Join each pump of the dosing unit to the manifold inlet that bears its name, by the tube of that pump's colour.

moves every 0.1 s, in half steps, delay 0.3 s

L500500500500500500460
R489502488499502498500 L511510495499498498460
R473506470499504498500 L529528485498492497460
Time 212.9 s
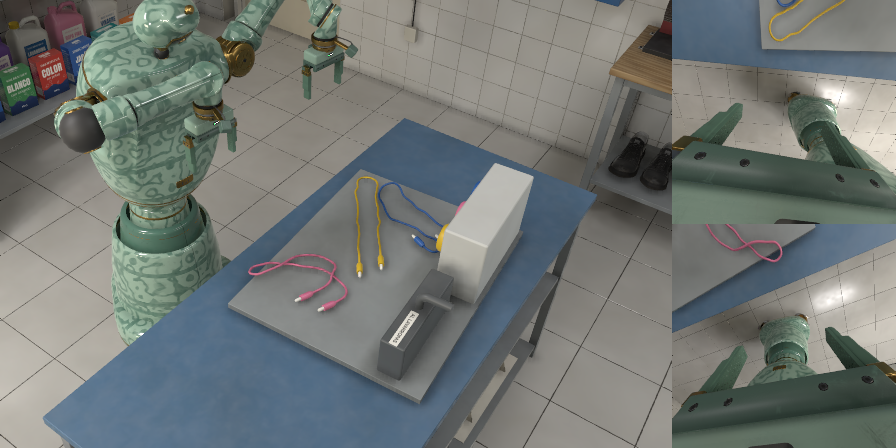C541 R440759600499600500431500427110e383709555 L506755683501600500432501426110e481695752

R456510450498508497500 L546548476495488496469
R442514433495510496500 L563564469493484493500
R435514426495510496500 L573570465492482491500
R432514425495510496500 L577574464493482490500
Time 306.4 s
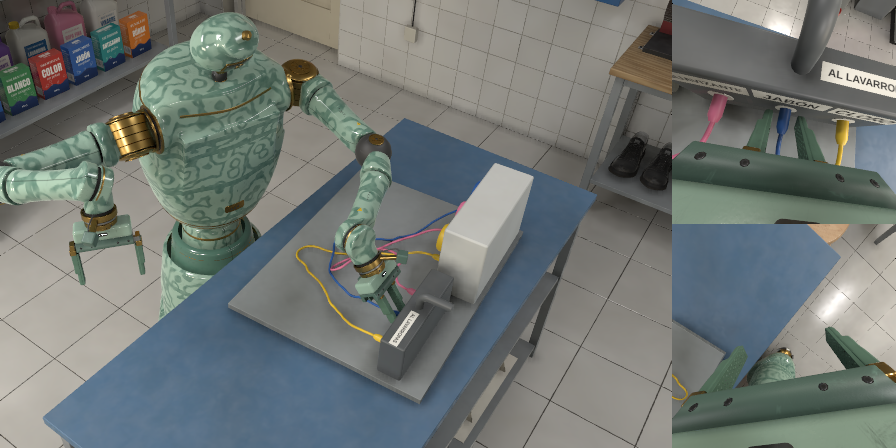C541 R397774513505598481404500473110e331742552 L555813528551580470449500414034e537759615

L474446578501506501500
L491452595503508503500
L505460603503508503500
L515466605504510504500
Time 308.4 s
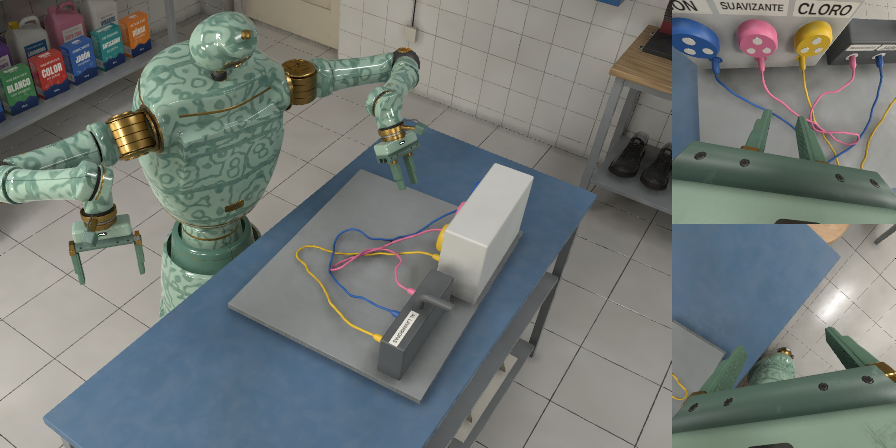C541 R397773514505598481404500473110e331742552 L563782612535586462427500432034e561744702

hold
hold
hold
hold
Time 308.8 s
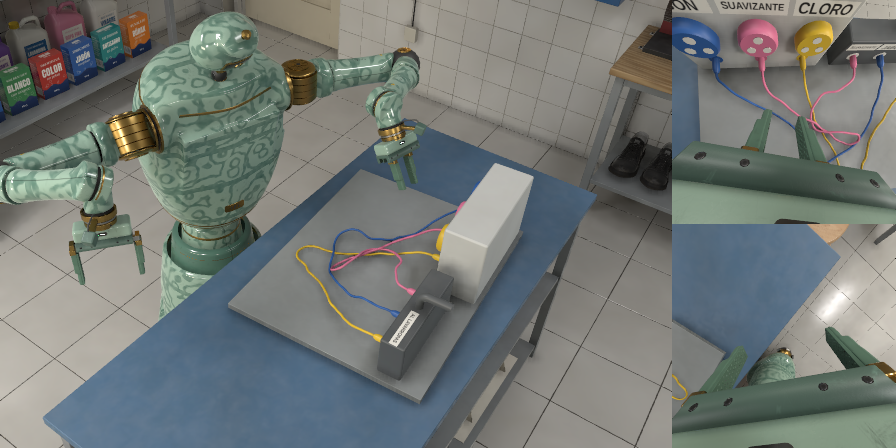C541 R397773513505598481404500473110e331742552 L563782612535586462427500431034e561744702

hold
hold
hold
hold
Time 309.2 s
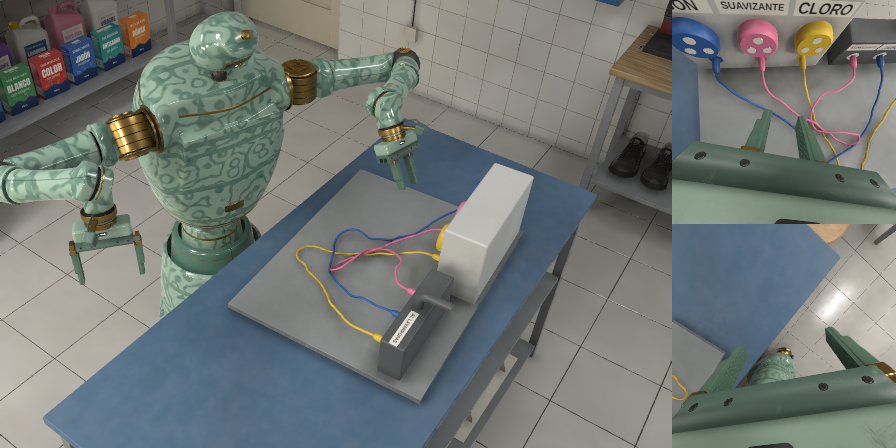C541 R397773513505598481404500473110e331742552 L563782612535586462427500431034e561744702

done
